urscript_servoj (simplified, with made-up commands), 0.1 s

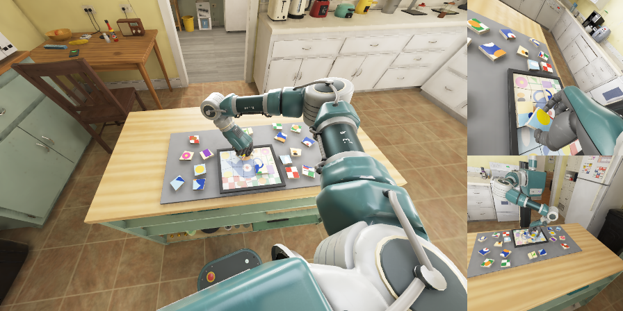R joints 87 35 -104 87 -84 110 14, 482 -189 59, 0 0 -100, -77 -64 0, 21, tips 15 22 124, 16 72 125, 6 45 62, -10 43 56, -22 42 51. Torso joints 655. Base. Camera 123 -27 576, 55 -19 -81, -33 -94 0
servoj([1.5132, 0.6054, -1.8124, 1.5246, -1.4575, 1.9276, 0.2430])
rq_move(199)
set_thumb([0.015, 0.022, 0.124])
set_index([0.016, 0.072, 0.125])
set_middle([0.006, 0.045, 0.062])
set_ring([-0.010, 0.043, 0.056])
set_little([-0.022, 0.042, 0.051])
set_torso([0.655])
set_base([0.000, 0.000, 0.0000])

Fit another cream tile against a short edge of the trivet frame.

servoj([1.5913, 0.5696, -1.9348, 1.5259, -1.1818, 1.7655, 0.5727])
rq_move(238)
set_thumb([0.015, 0.031, 0.123])
set_index([0.016, 0.064, 0.124])
set_base([0.000, 0.000, -0.0001])
